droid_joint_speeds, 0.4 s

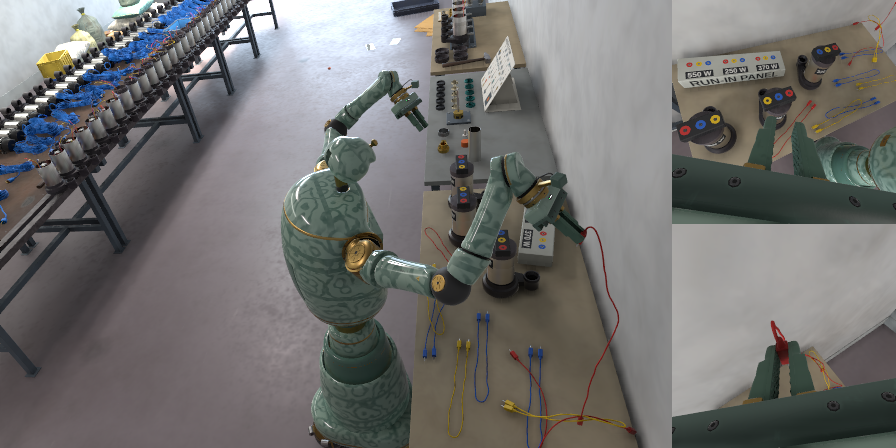R joints 128 62 -70 84 109 -146 102, 488 -548 618, 53 -55 -64, -72 -70 1, 12. L joints 95 77 -50 101 153 -106 11, 450 338 478, 37 -59 -72, -84 -54 1, 19. Torso joints 334. Base. Camera -113 -1324 1428, 8 79 -61, 96 -23 -17

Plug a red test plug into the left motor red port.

[-0.23, -0.12, -0.09, 0.39, 0.00, 0.26, 0.26, 1.00, 0.00, 0.00, 0.00, 0.00, 0.00, 0.00, 0.00, 0.82, 0.000, 0.000, 0.000, 0.000]
